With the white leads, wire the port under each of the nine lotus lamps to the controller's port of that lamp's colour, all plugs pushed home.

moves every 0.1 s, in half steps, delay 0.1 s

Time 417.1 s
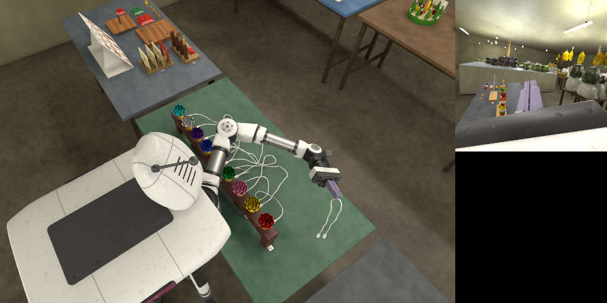C555 R588755373522479405408464486000e488756451

R499512511497496501500
R497526521496494503500
R495540534493490505500e473528512
R492548543491486504500e463532513
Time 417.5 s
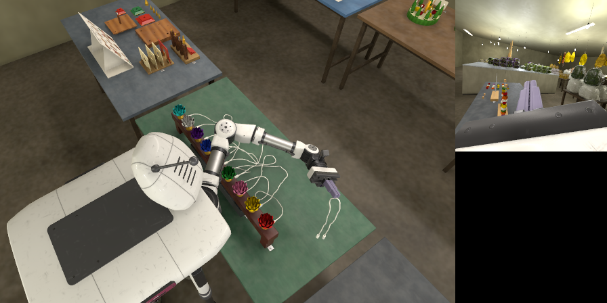C555 R587758376526477406409462484000e486759452

R488556558490484506500
R486558570489484508500
R483552582492484507500e448536510
R481546590494484506500e450522507
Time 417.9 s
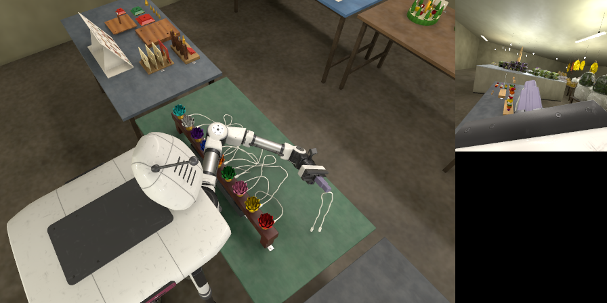C555 R584770390538472412413457477000e477767455

R480536597497486505500e454510504
R481530599499488506500e455502502
R481526599502490508500e465494501
R481522599505490507500e470486499
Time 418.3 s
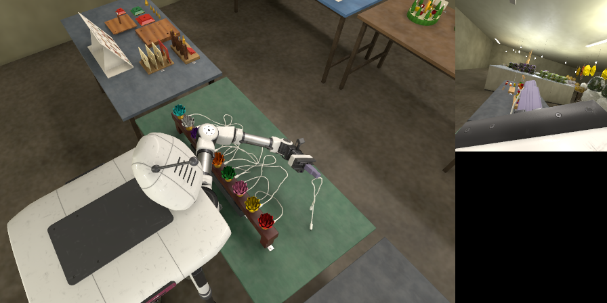C555 R579779413549473417419452468000e464770456

R482522602509490509500e478482499
R482520602510490510500e480480498
R480520601514490512500e488472498
R481520599516488516500e492470498
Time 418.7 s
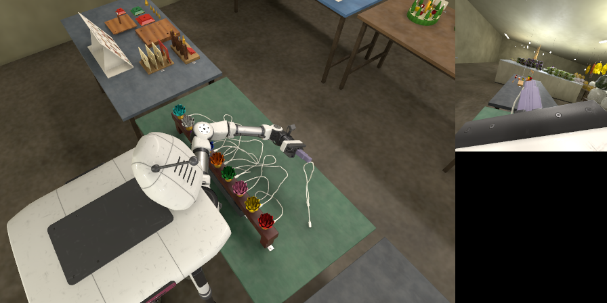C555 R575783433556481419424449460000e461767456

R482524602519488520500e496466495
R482528602520486521500e502468497
R485534597522486522500e505474496
R486540591524486523500e509476496
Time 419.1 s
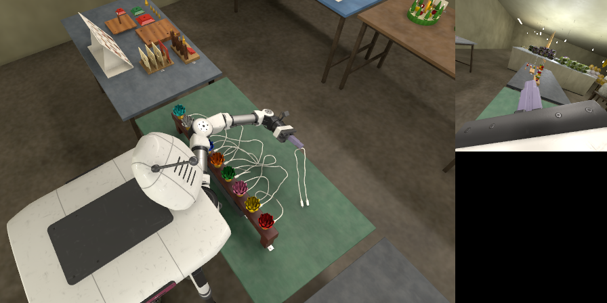C555 R570788455565501424437445445000e460760455

R486548582524486523500e514478496
R488556574524484523500
R491566566527484522500
R491572557528486520500
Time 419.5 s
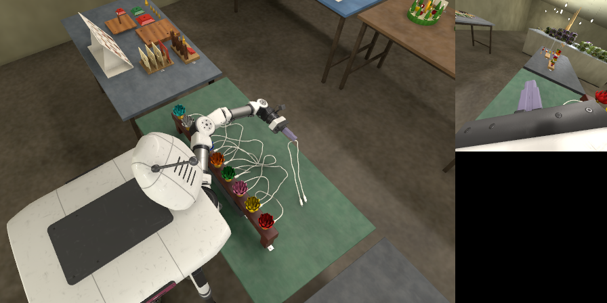C555 R567799472570526434453447430000e462756454

R492574551530486517500
R492574546531486515500
R494570540532486513500
R496566536533488511500
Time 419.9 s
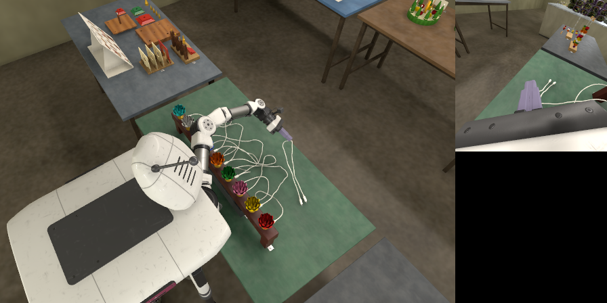C555 R565815483571548449467459415000e463755454

R494566536535488511500
R495568534535488511500
R496576536535488508500
R495586538533488507500
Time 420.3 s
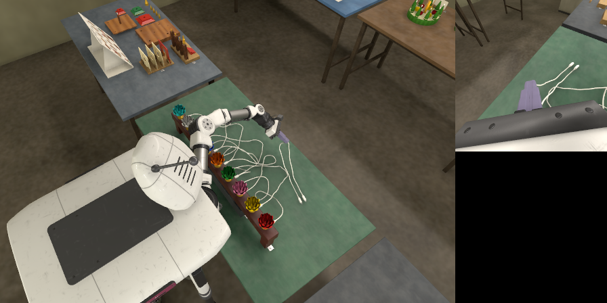C555 R563830491571564469477479405000e462754454

R495592538528488504500
R494588536520490502500
R495578529513494501500
R496564523509496500500
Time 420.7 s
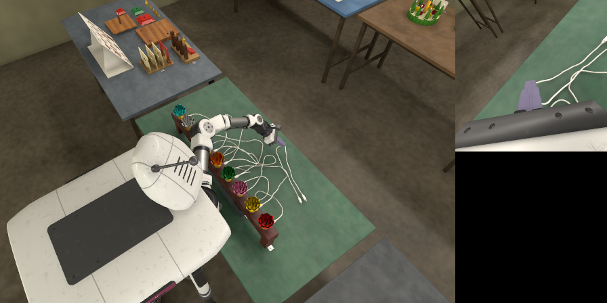C555 R562849498570570486485496401000e462761455

R497552517504496500500
R498540512
R498530508
R499520506502500501500
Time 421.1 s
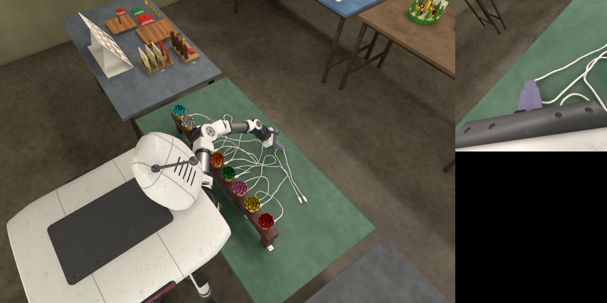C555 R561859502571570490486499401000e463770456

R500510504
R499504502
hold
hold
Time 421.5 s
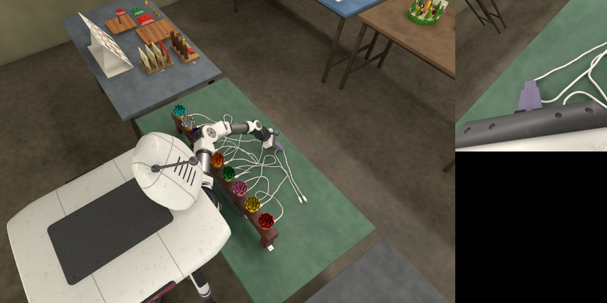C555 R561862502570571490486500401000e464773456

hold
R500500500500500500529
hold
hold
hold
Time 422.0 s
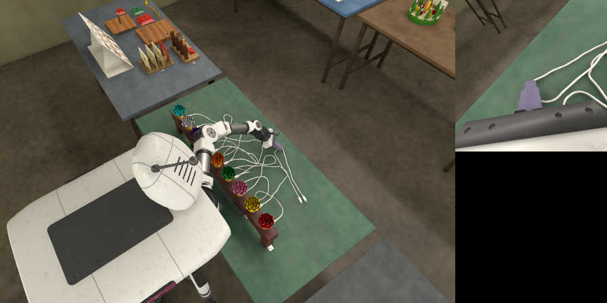C555 R561862502570571490486500401000e464773456

hold
hold
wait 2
R500494500
R500486500
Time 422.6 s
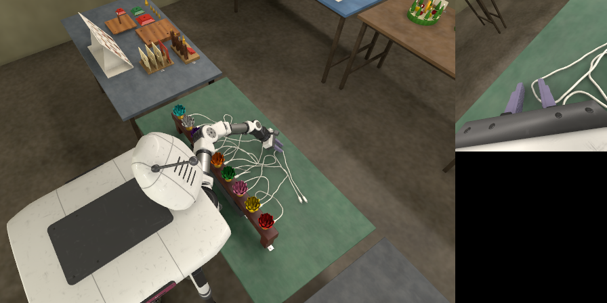C555 R561862502570571490486500401029e464772456

R502472497500504500500
R502458492501508498500e500470500
R503446483501516498500
R504436472501528498500
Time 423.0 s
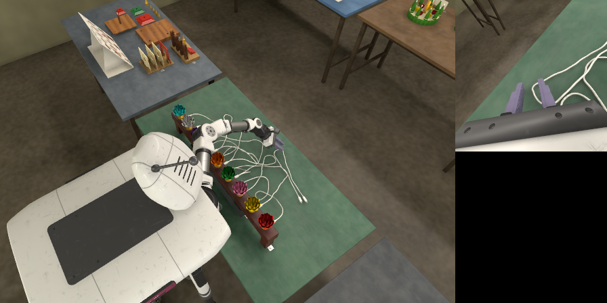C555 R561856502570570489484500401029e464769456

R508428457500534500500
R513424441502536501500
R515430428500538500500
R516442422498540499500e516464493
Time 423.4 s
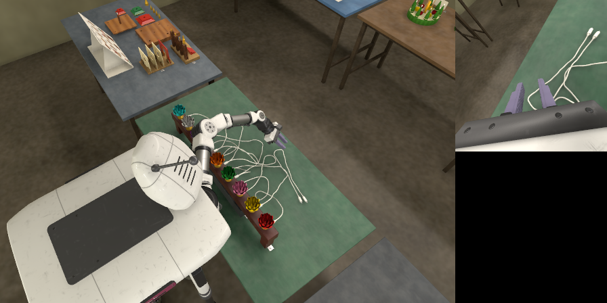C555 R563841493566570474462501408029e464760455

R517458418497540501500
R518470411499538502500
R519484410498538499500
R517496409498538499500
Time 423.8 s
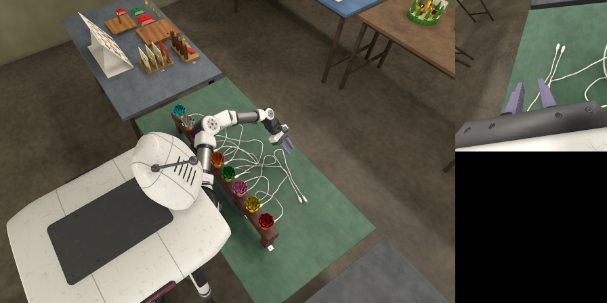C555 R567831475555570455437500422029e468754454

R520514408497538501500e539504496
R520530408499538502500
R517544413500536500500
R515554421500536500500
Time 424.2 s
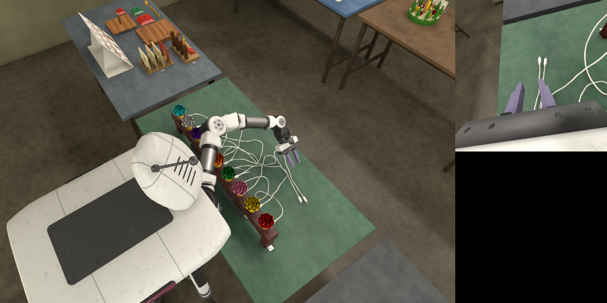C555 R572833455540570441418500443029e475755453

R512558433500532500500
R508554449502528501500
R504546464502520501500e533522494
R504536477502510501500e524514495
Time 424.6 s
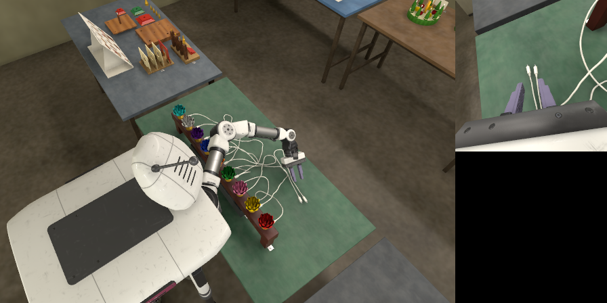C555 R574845441525570433406500465029e485763453

R502528488500504500500e511512497
R501520494501502498500
R502512497
R501506498500500500500
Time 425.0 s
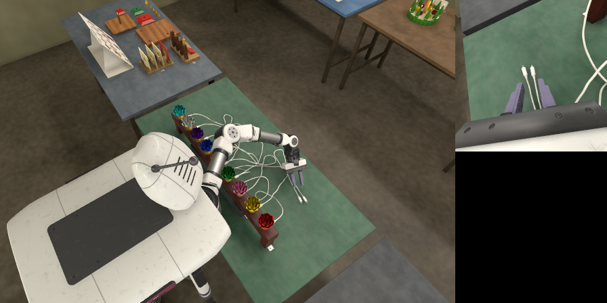C555 R575851437521570432405500470029e488766452

hold
hold
hold
R501500494500500500488
R501502482
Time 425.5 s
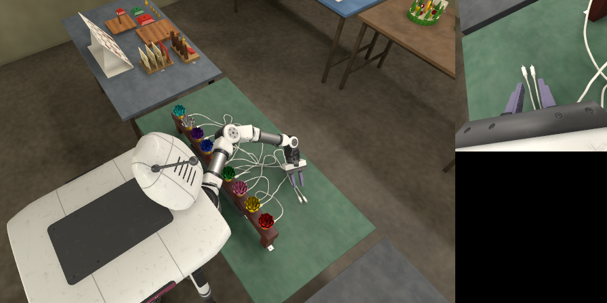C555 R575852437521570432405500470029e488766452

R502504469
R504508461
R504516456502498501500
R505524459
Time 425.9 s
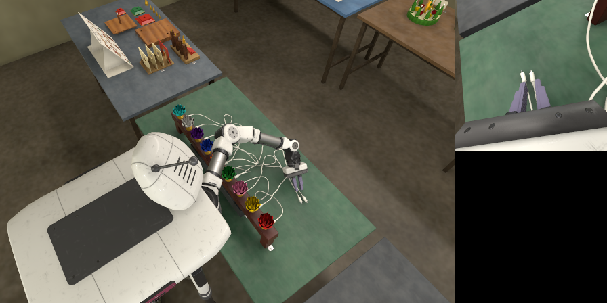C555 R576853431521570432405500470017e488766452

R504528472
R503528486
R501526494
R500522496
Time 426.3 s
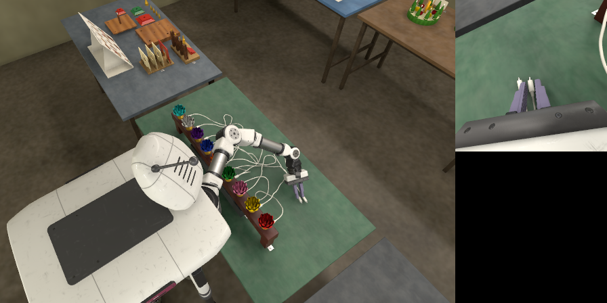C555 R577860424521571433405500469017e490769452

R501516498
R500512500
R500508500
R500504500
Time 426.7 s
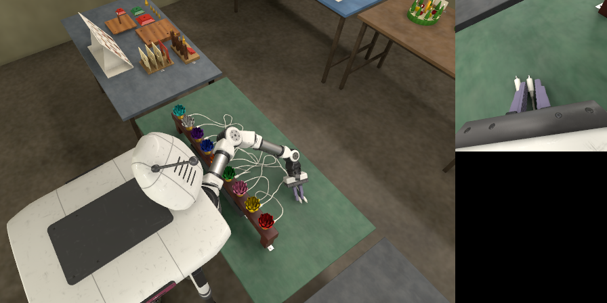C555 R577863424522571433405500469017e490771452

R500504500500500500483
hold
hold
hold
